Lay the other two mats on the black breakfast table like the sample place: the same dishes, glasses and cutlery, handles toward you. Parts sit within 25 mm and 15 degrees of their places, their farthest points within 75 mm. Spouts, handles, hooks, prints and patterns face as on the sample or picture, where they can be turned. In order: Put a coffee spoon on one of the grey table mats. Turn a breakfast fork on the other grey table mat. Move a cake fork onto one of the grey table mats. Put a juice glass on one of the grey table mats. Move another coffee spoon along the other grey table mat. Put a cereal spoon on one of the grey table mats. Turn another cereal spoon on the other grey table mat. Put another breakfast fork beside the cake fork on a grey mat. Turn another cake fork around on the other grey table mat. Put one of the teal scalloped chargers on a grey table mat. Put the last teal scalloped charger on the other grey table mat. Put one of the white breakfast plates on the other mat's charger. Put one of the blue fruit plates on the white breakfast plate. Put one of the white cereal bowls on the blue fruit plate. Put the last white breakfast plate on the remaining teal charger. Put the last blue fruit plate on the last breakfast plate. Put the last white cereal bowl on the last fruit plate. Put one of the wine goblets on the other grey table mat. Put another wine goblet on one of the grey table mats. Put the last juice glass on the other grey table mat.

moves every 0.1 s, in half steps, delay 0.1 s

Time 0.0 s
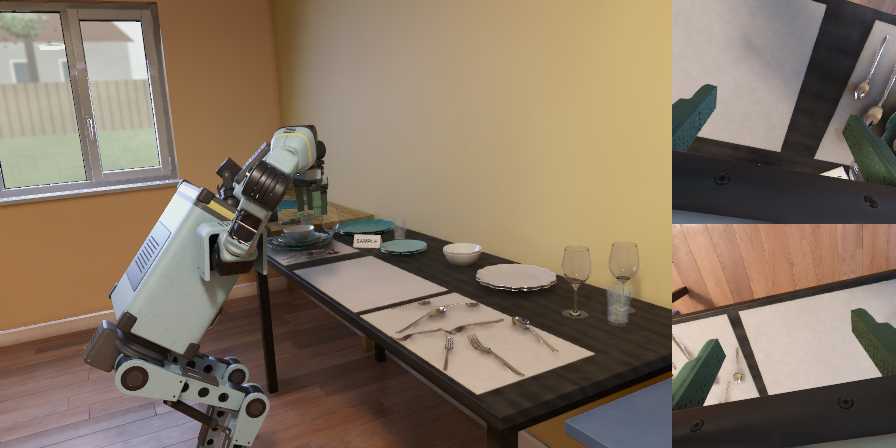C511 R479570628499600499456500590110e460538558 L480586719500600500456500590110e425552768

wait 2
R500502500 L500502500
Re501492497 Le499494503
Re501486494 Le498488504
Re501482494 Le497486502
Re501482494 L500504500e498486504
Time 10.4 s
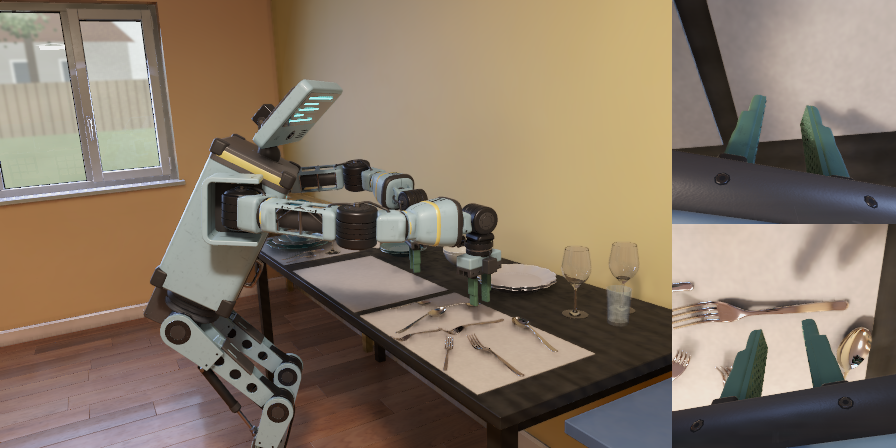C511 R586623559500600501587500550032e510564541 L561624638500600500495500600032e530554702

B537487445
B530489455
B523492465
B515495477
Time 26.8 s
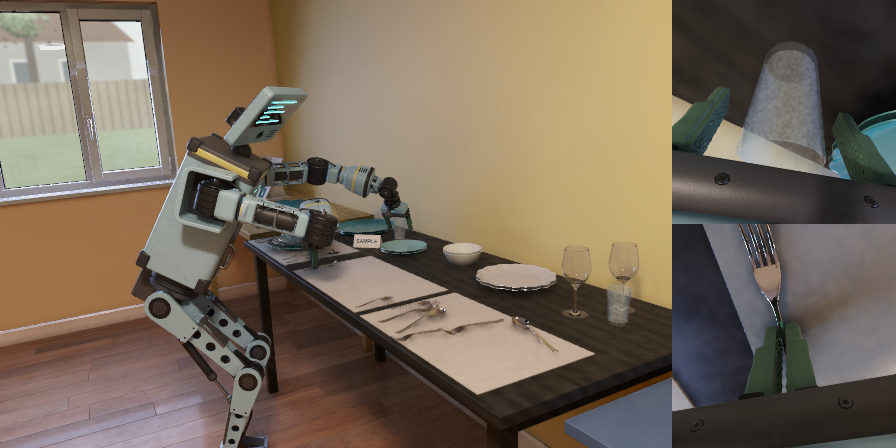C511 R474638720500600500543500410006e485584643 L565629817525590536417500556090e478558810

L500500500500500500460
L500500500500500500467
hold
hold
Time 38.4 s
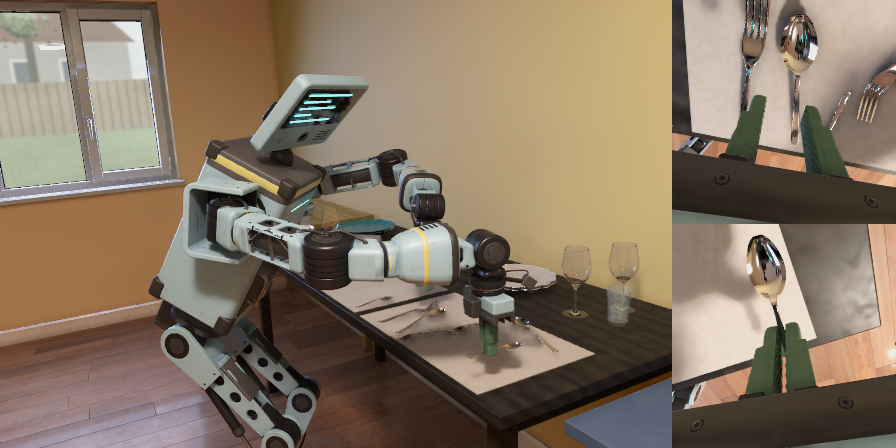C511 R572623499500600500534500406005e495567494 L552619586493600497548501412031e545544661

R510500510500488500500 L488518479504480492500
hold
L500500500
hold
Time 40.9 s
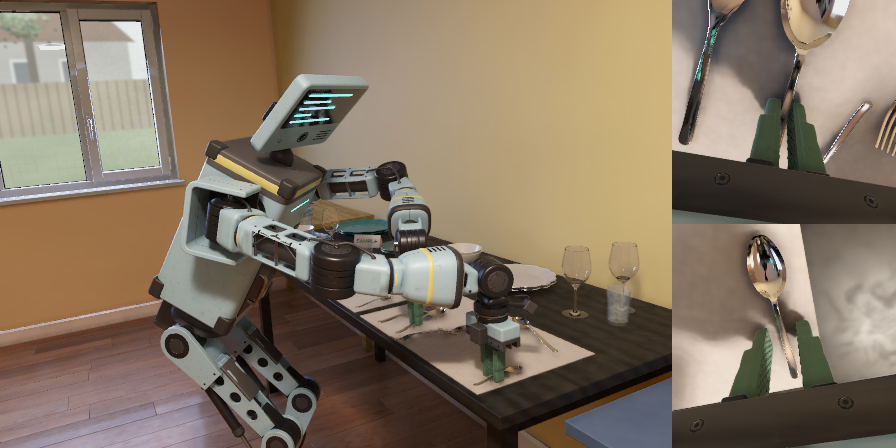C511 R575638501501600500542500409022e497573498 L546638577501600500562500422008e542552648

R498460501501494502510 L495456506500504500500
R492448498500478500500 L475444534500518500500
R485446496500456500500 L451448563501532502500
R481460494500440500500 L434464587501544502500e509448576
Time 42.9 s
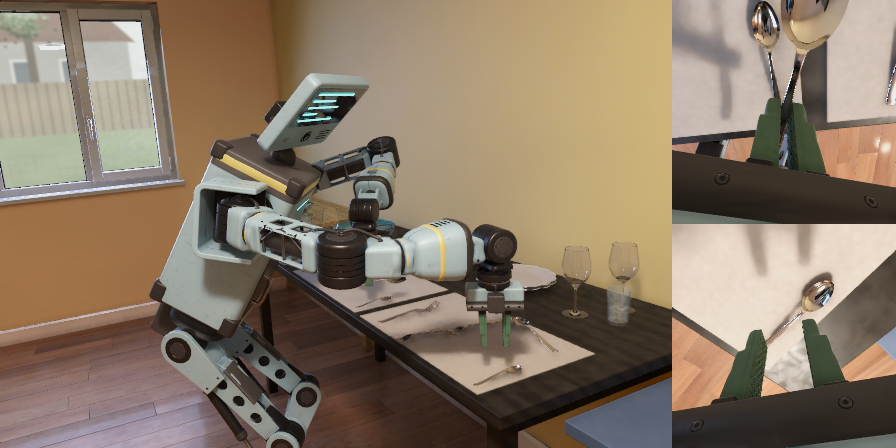C511 R583623512500600500599500488032e511566493 L519623620500600499514499401008e535535689

B511481569
B511482566
B509484561
B507487551
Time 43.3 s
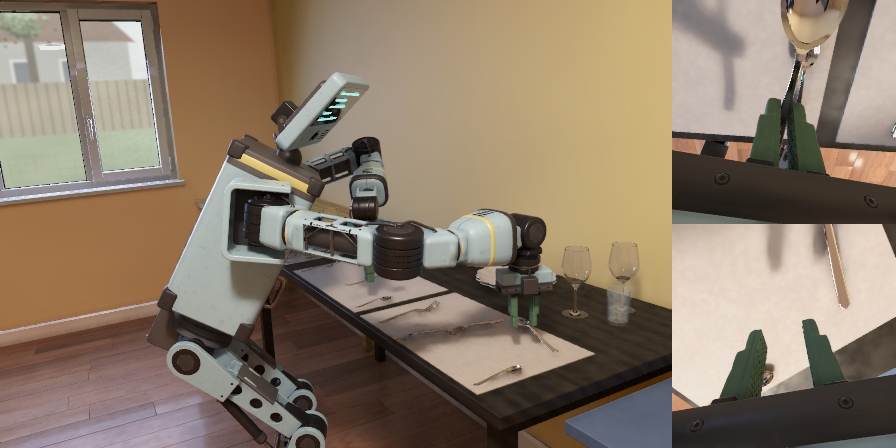C511 R602623533500600500600500506032e532566500 L519623628500600499532499405008e525535698

B506490538
B504494522
hold
hold
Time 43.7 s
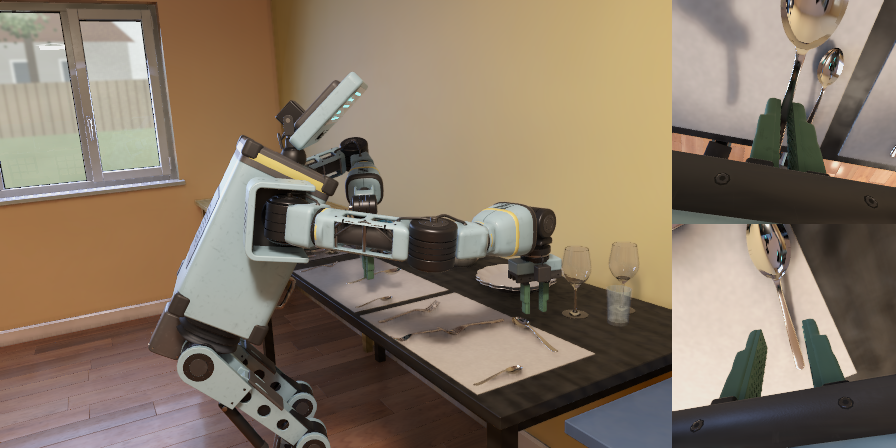C511 R613623549500600500598500518032e547566508 L519623633500600499543499410008e516535704

hold
hold
hold
R503512486 L500522500
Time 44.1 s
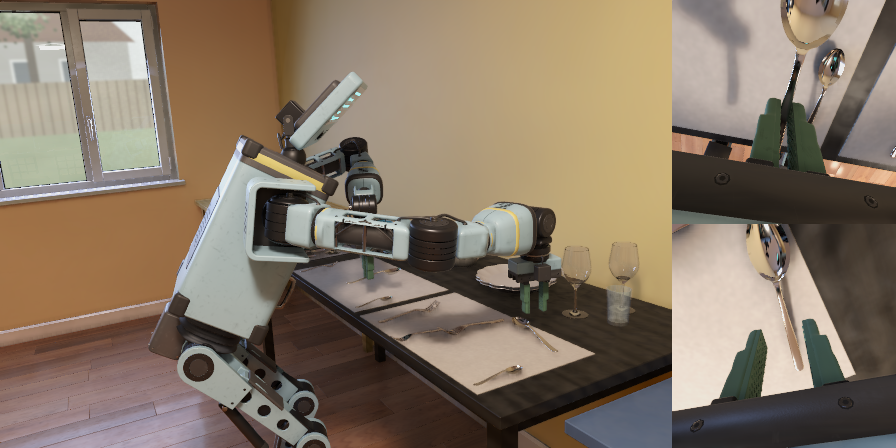C511 R613623549500600500598500518032e547566508 L519623633500600499543499410008e516535704

R505526475 L498544501
R504542478 L497552499
R503548486 L498546501502502499500
R503544493 L498536501
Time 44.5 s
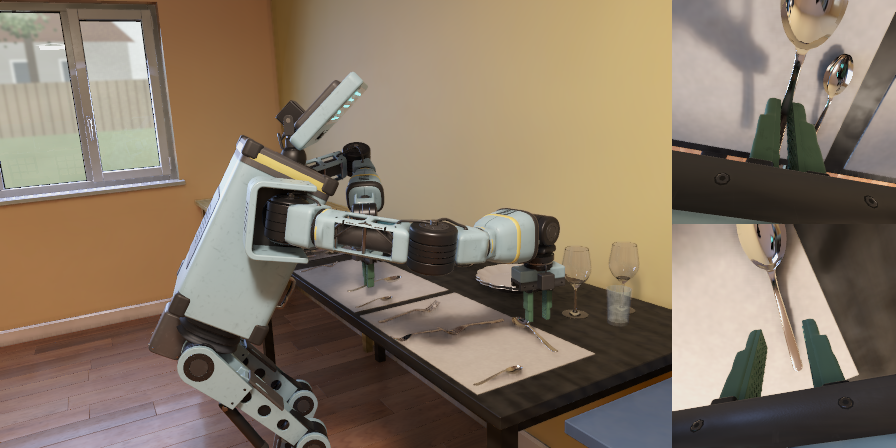C511 R614628545500600500598500518032e546568507 L519631633500600499543500410008e518540703

R501538497 L500526500500500500500
R500528500 L500518500
R500522500 L500514500e503506493
R500512500 Le502498496
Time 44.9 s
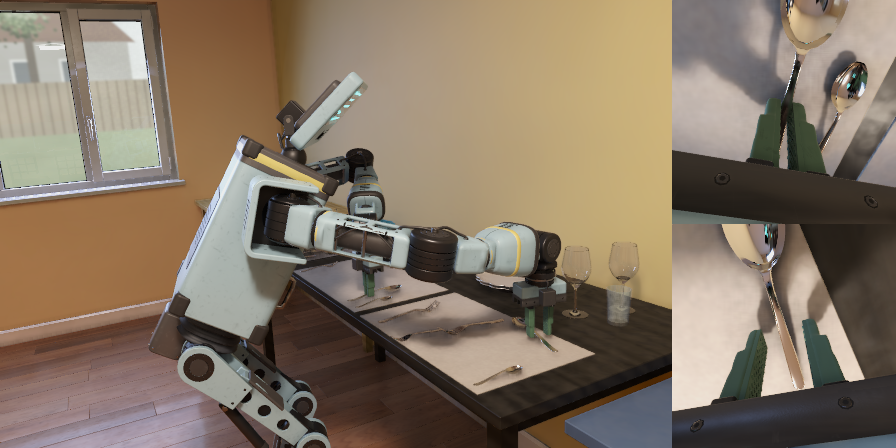C511 R614637545499600500598500518032e546572509 L519638633500600500542500409008e520545701

L500502500
R497502499500502500500
R501494502501502497468 L500498500500500500514
R500500500500500500500
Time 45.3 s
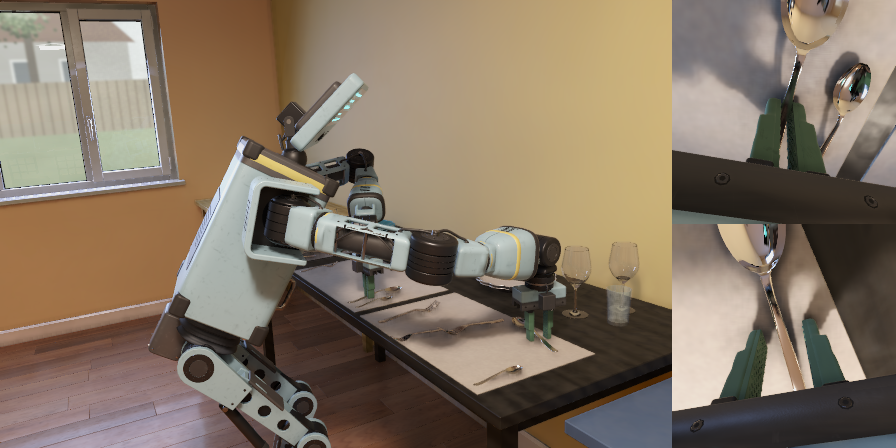C511 R614638545500600500598500518032e546573508 L519638633500600500542500409008e520545701

hold
hold
hold
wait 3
R499478498 L500494500
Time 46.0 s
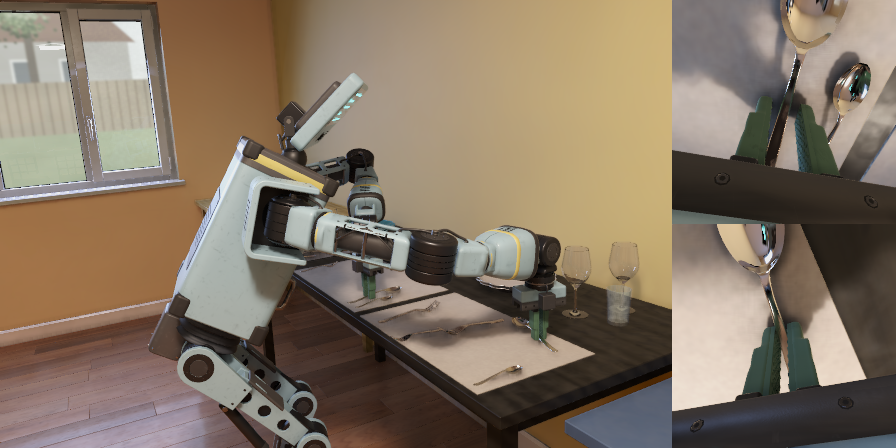C511 R614638545500600500598500518008e546573508 L519638633500600500542500409022e520545701

R492456496500506500500 L500488500
R472448481500528500500 L500482500
R447452462500550500500 L500478500
R431466446503566501500 L500474500
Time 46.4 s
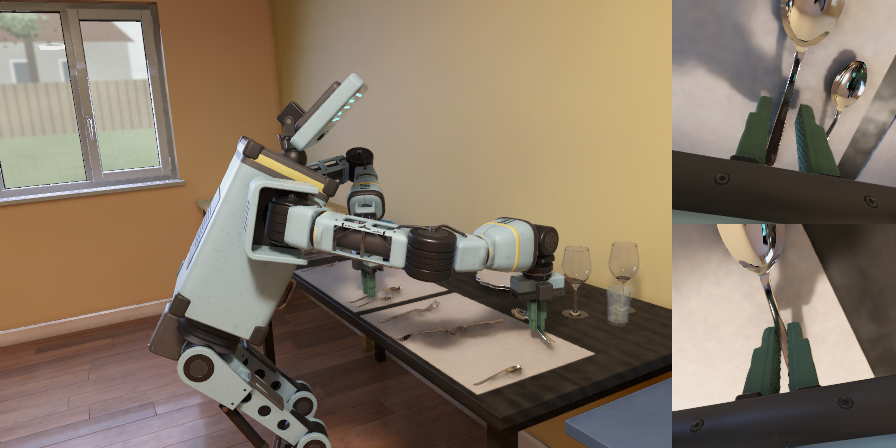C511 R611631543500600500600500508008e544570503 L519636634500600500542500409022e519543701

R422484440503574501500 L500470500
R419492439501576502500e435484424 L500470500
R419492439502576503500 L500472500
R419494439502578503500 L500476500
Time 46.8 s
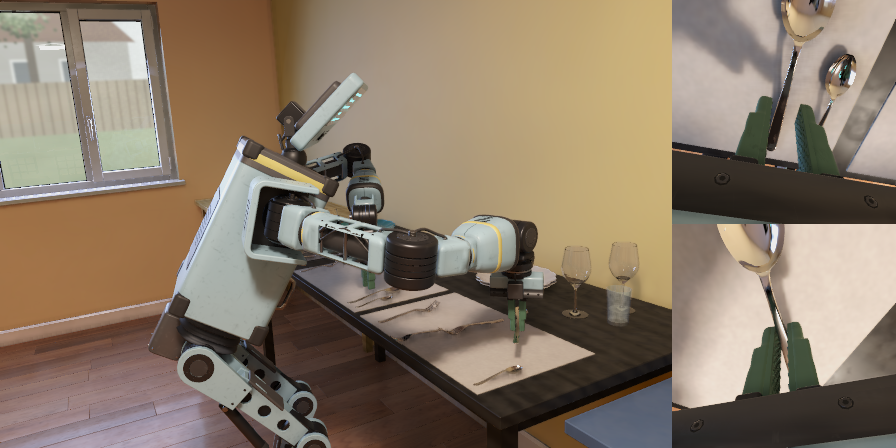C511 R595626530501600500590499456008e531567485 L519629634500600500542500409022e518539703

R422500440501576502500 L499480498
R433518449501564502500
R449542462501550502500 L500496500
R474550479500528500500
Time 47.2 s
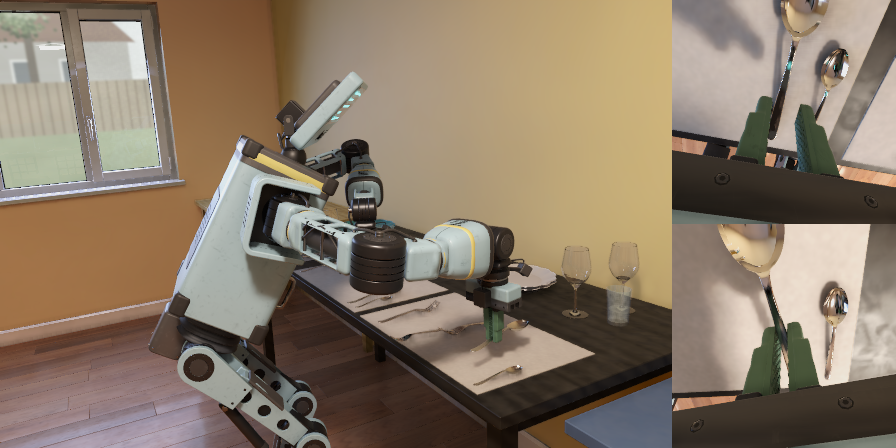C511 R578626517501600500554500416008e515564472 L519625633500600500542500409022e517537703

R493544493500508500500
R499534498
R500524500500500500514
R500512500
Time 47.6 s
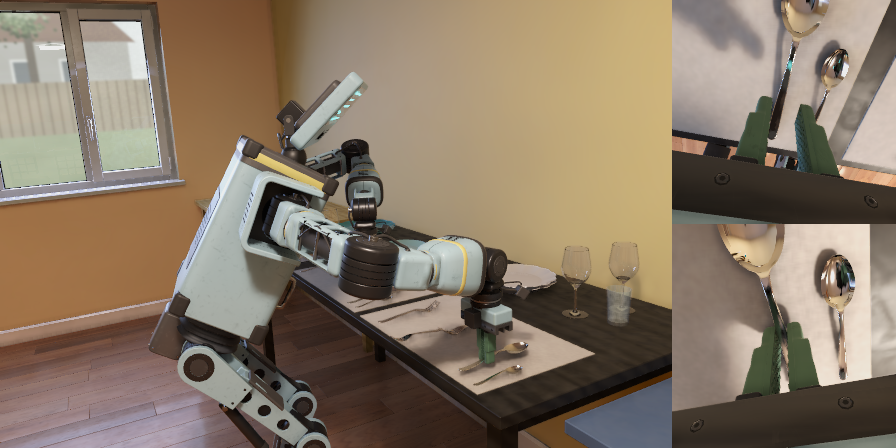C511 R575637514500600500543500410008e512566471 L519625633500600500543500409022e517537703

hold
R500500500
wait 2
R500492500 L524498493500492500510
R500482500 L551496486500484500500
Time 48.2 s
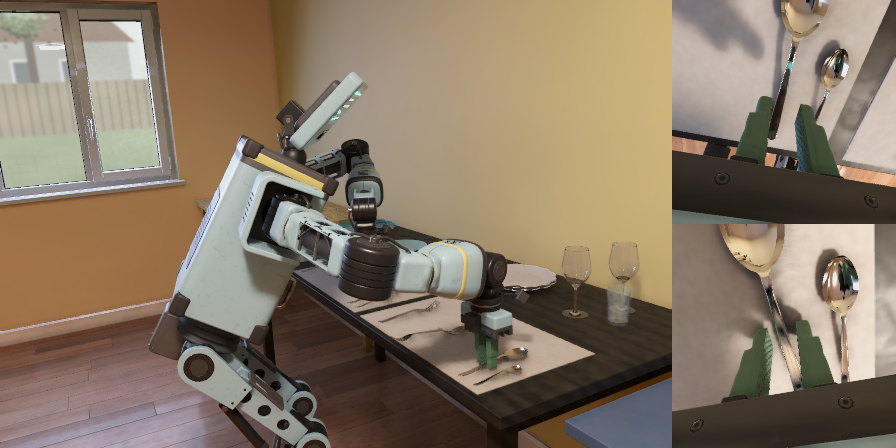C511 R575638514500600500543500410022e512566471 L519625633500600500543500409022e517537703

R500474500 L574496480501476502500e512498472
R501470502 L589496474500470500500e517504464
R502466499 L595494473502468499500e518510463
R500464500 L592494475500470500500e517510464
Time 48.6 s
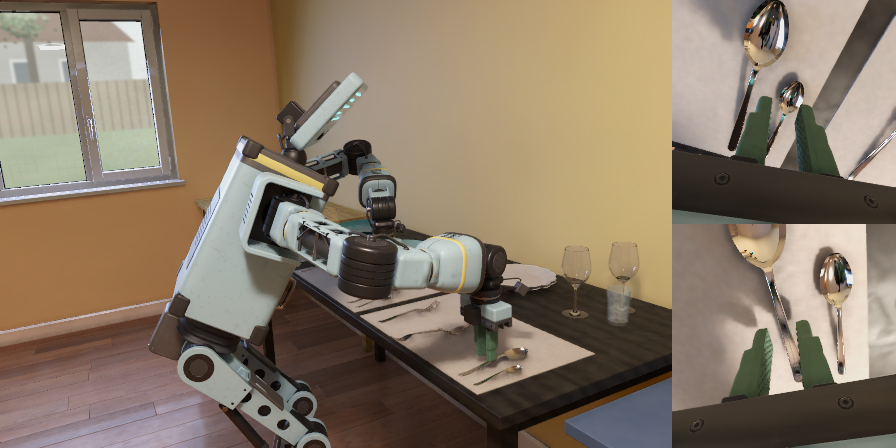C511 R575632514500600500543500410022e512565470 L534624629499600500558501418022e519538698

R500466500 L576496479499476498500e515512465
R500472500 L556496486499482498500
R500484500 L529498492500490500500
hold
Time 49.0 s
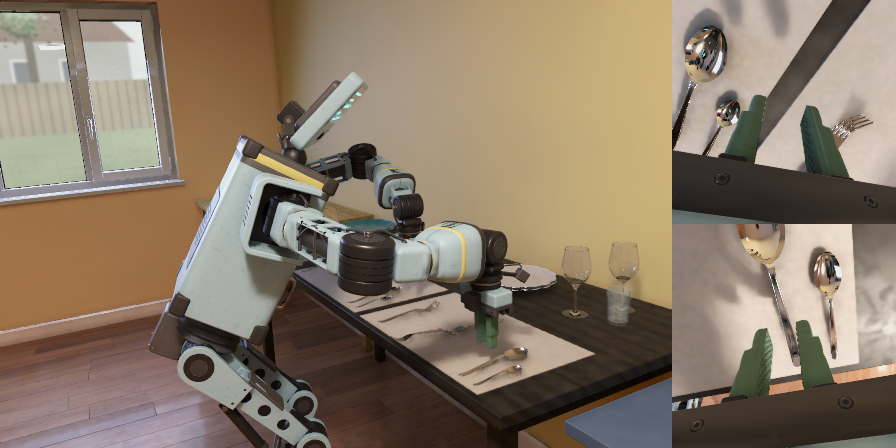C511 R575625514500600500543500410022e511563470 L551623625499600500572501431032e523540691

hold
L500500500
B500500499
B505500491
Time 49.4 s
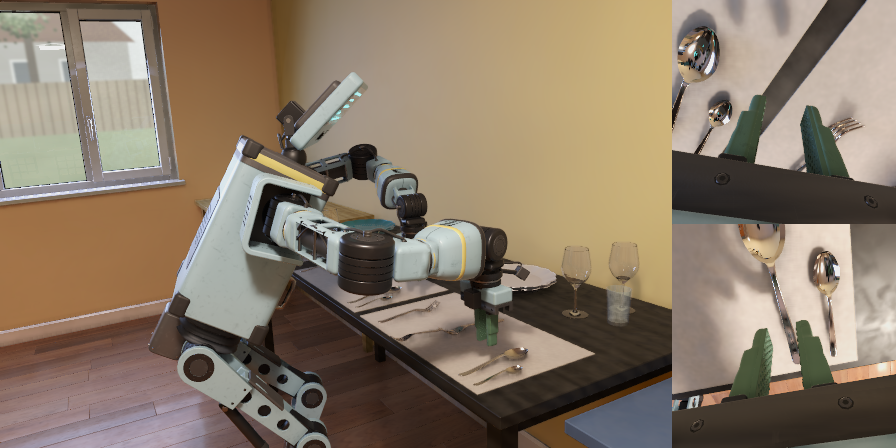C511 R575625514500600500543500410022e511563470 L552623624499600500573501431032e523540690

B513498478
B522496462
L504504499500500500500 B530494449
B536493439
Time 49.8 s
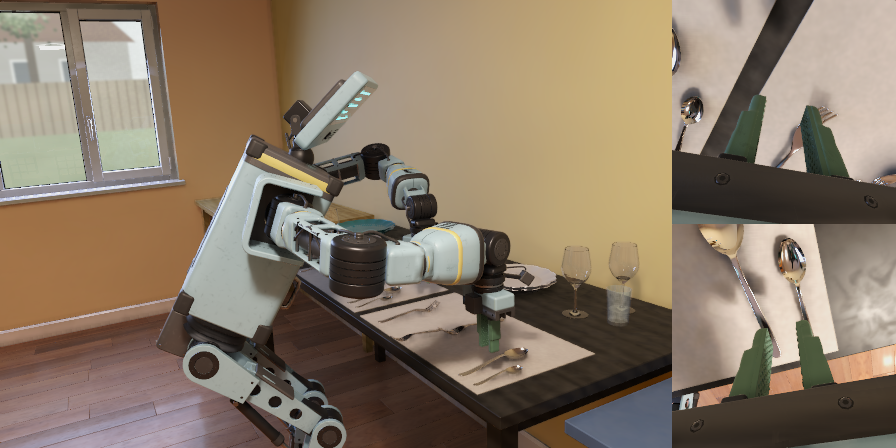C511 R574624504500600500535500406022e508563466 L560623615500600500567500426032e534540685

B540493434
B541492431
B539492433
B536493438
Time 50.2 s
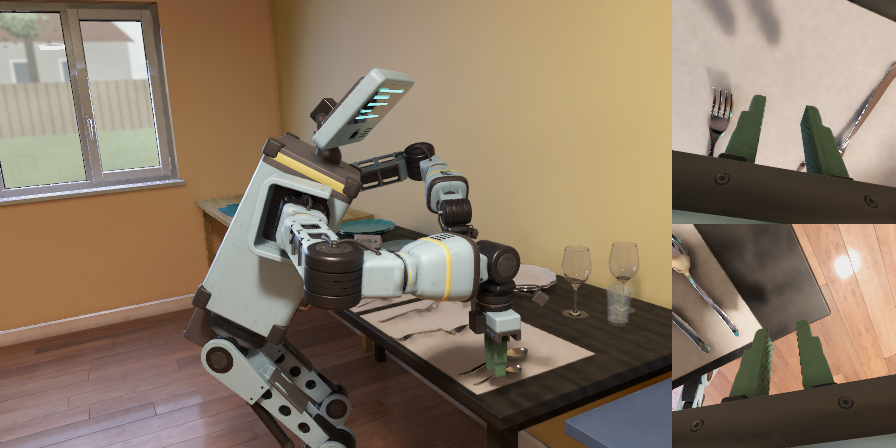C511 R570625478500600500515500401022e497563455 L579624590500600500550500414032e566540665

L497498499 B530494447
B523496460
B515498475
R497498502 B506499490
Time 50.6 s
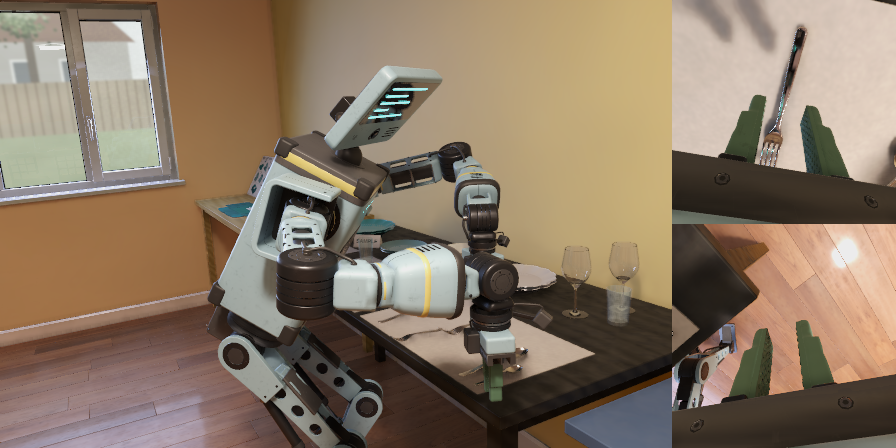C511 R562625460500600500500500400022e486563447 L589624569500600501536501407032e591540641

hold
hold
hold
hold
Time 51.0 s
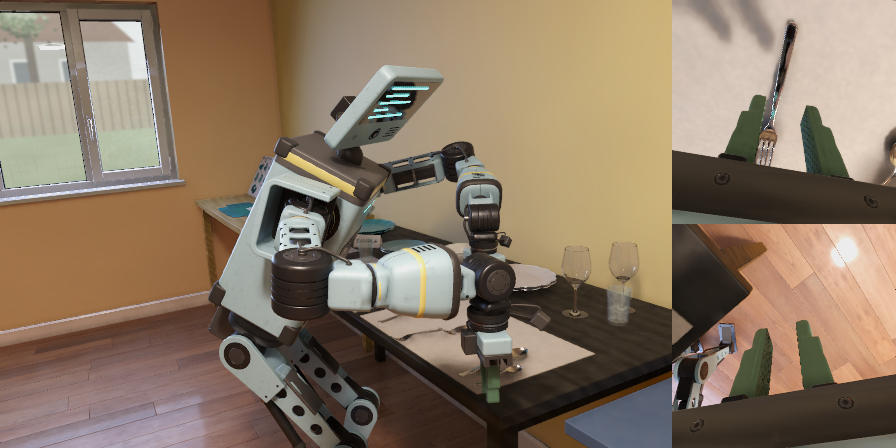C511 R562625460500600500500500400022e485563447 L588623569500600500536500407032e591540641

hold
hold
hold
L486522500500498500500
L476542500500496500500
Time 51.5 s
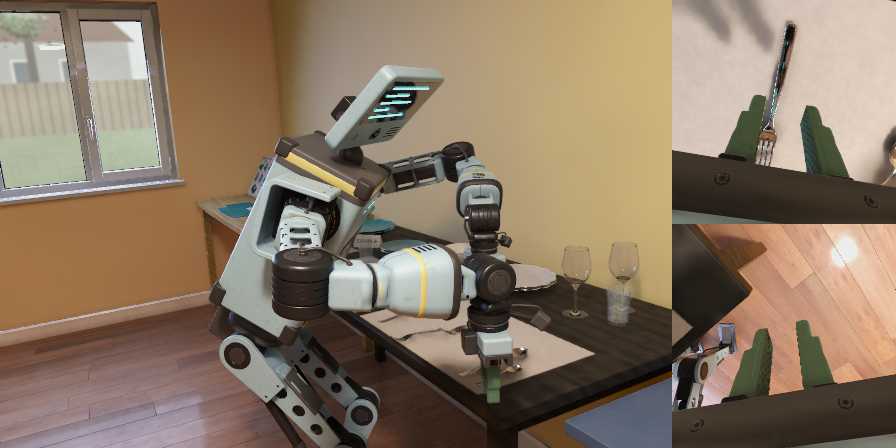C511 R562625460500600500500500400022e485563447 L589624569500600500537500407032e591540641

L480554499
L490554500499498498500
L497546499
L500532500
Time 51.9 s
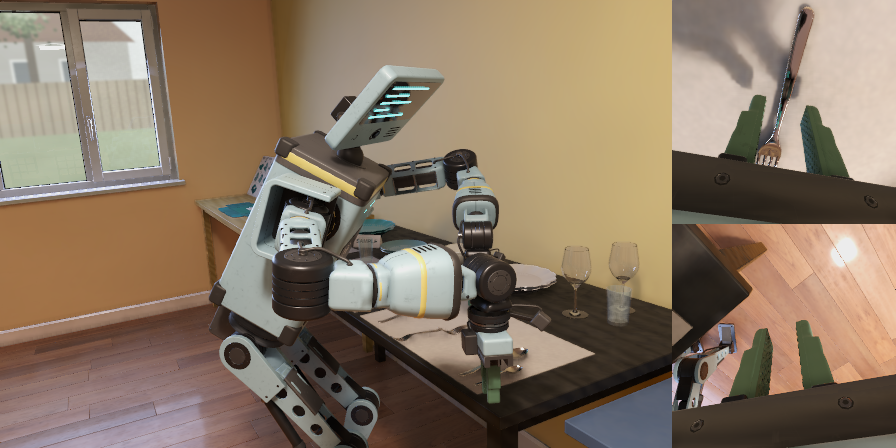C511 R562625460500600500500500400022e485563447 L585635569500600500538500408032e592546639

L500516500
hold
hold
L500500500500500500468
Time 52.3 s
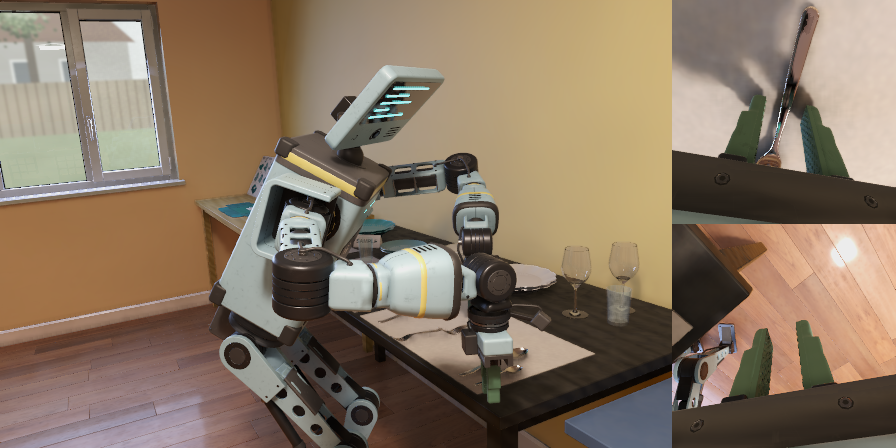C511 R562625460500600500500500400022e485563447 L585638569501600500538500408032e592549638

hold
hold
hold
hold
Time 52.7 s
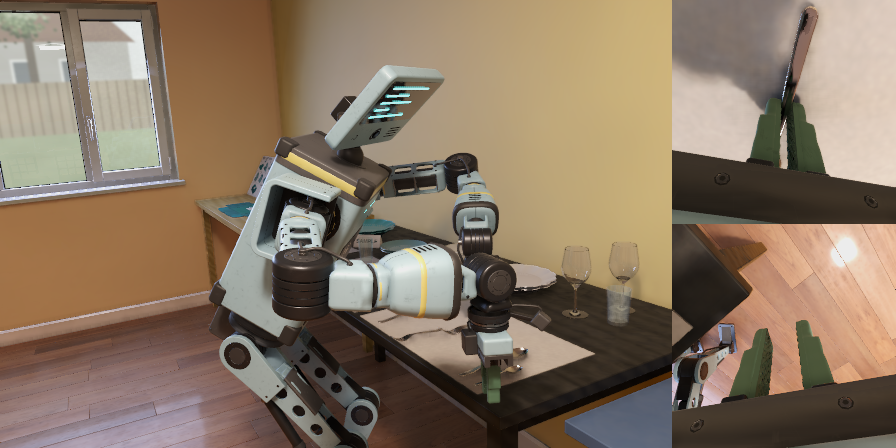C511 R562625460500600500500500400022e485563447 L585638569501600500538500408007e592549638

hold
R480498492500514500510 L500478500
R457494484500526500500 L500454500501500502500
R447492480500530500500 L500440500
R454494483501528502500 L500440500
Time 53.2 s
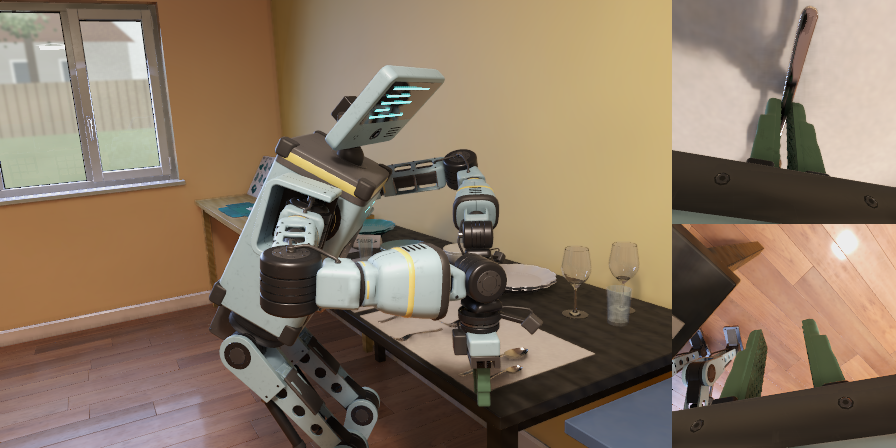C511 R556624457500600500487500401032e481561447 L585632569500600500538500408007e592546639

R473496489501518502500 L500462500
R492498496500506500500
hold
hold
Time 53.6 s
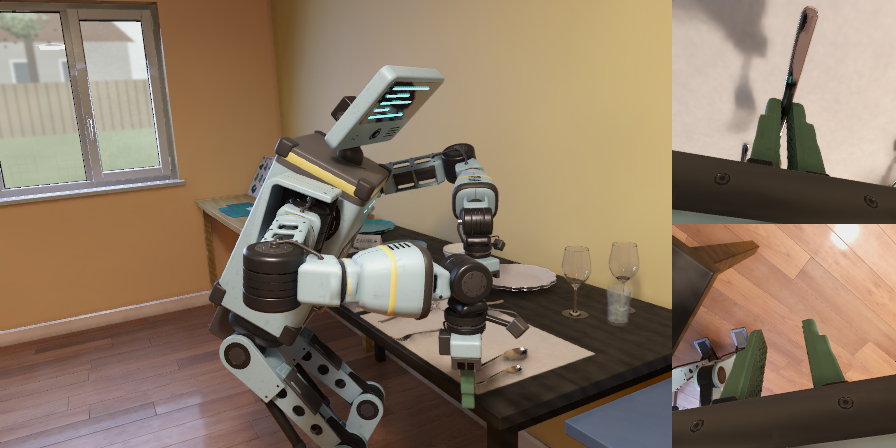C511 R551623455500600500476500403032e474559447 L585625569500600500538500408007e591541640

B499500501
B495503507
B488508518
L499498503 B478513530
B469517542
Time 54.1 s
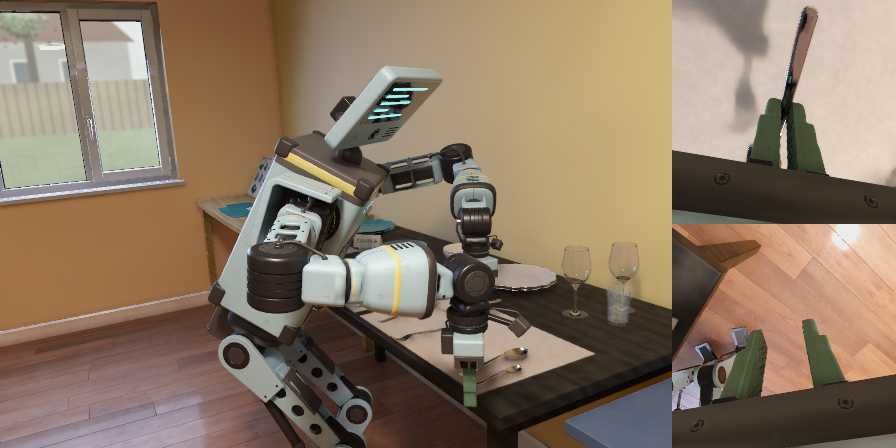C511 R553624459500600500479500402032e476559449 L584626573500600501541501409007e588542645

B462521553
B456524562
B451526568
B448528572
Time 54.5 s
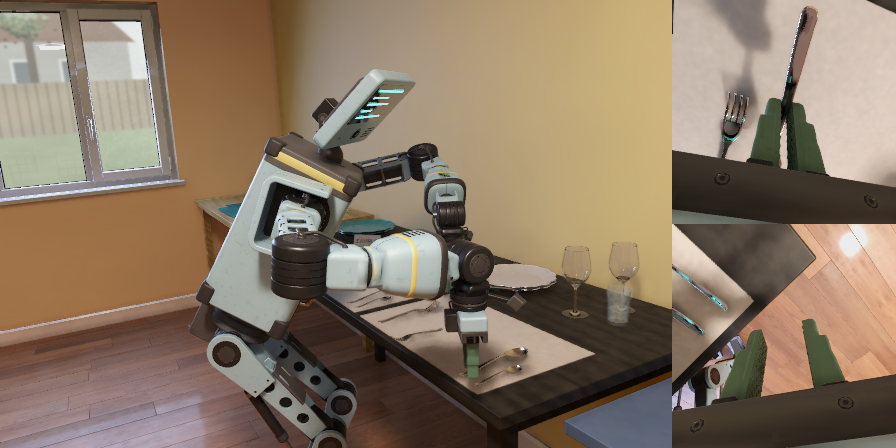C511 R559623484500600500494500400032e485559462 L572626602500600500554501416007e565542673

B446529574
B446528575
B448527572
B452526567
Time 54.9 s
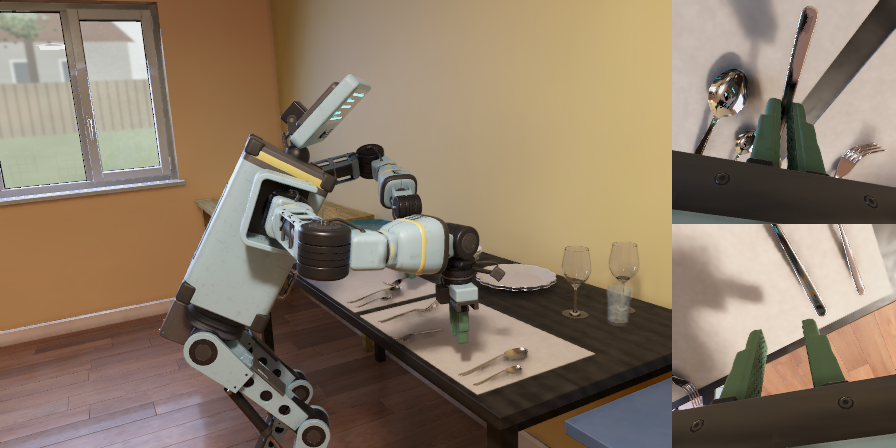C511 R560623527500600500520500402032e495559489 L543625644500600500574500433007e513542715

B457523560
B463520552
B470517542
B479512531
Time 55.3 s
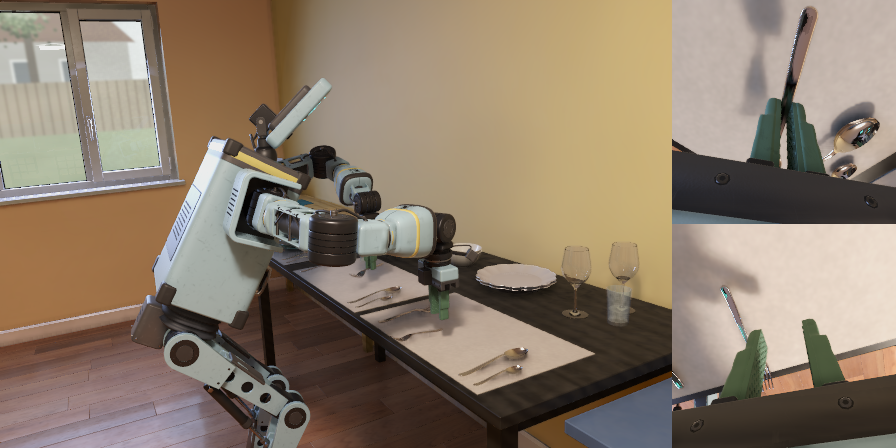C511 R555623556500600500537500407032e498559506 L517625668500600500585500447007e478542731

B488507518
hold
hold
hold
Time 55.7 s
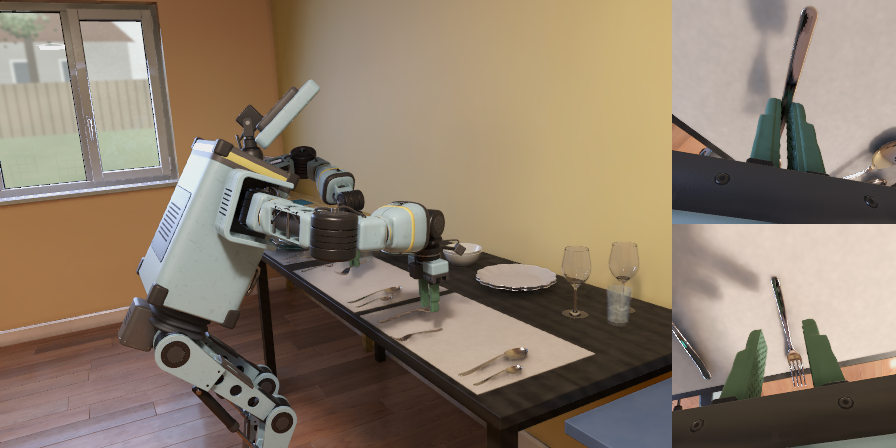C511 R553623563500600500541500409032e498559509 L510625673500600500587500451007e472541733

hold
hold
hold
L500500500
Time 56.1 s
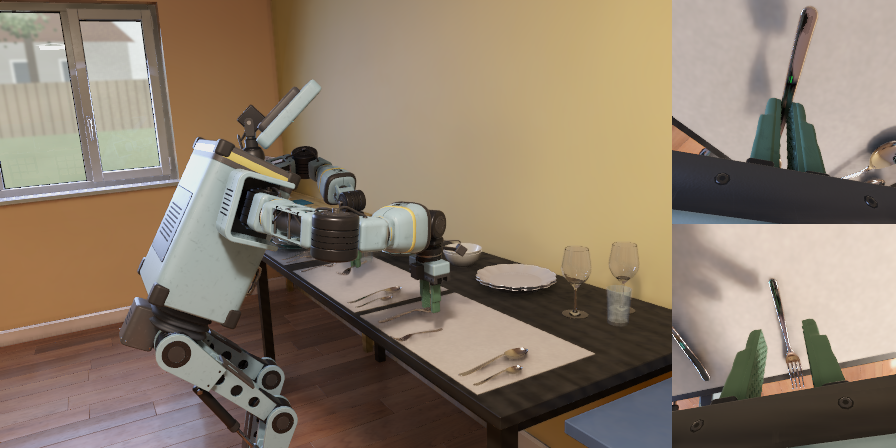C511 R553623563500600500541500409032e498559509 L511625673500600500587500451007e472541733

hold
hold
R482520498
R466540497
R472552495
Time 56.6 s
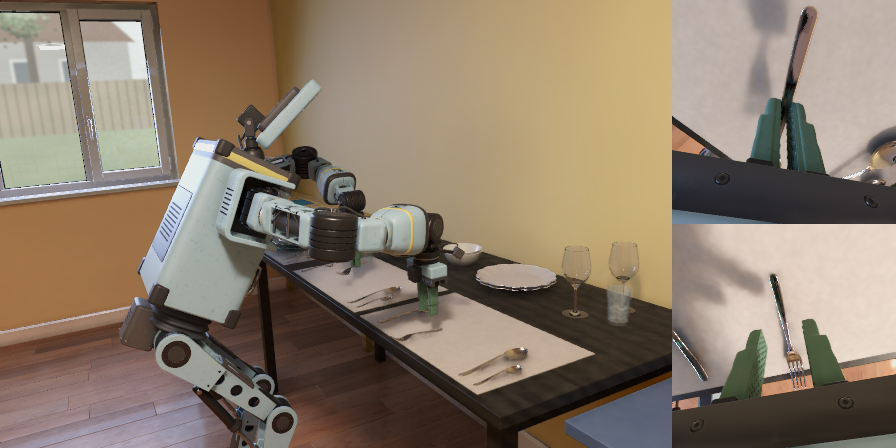C511 R551626563500600500541500409032e497559508 L511625673500600500587500451007e472541733

R489556498
R497550499
R498536501
R500516500
